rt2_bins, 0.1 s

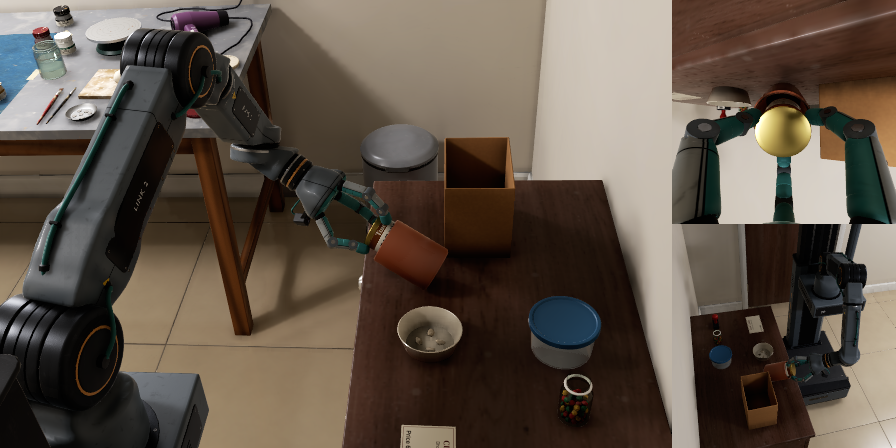R 527 -324 89, -30 -81 -51, 72 -54 43, 54, tips 0 -37 146, 31 17 146, -29 17 146. Camera -516 -436 921, 78 13 -61, 11 -99 -8

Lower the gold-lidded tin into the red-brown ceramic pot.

0 128 131 123 117 132 128 184 128 128 128 128 128 128 128 128 129
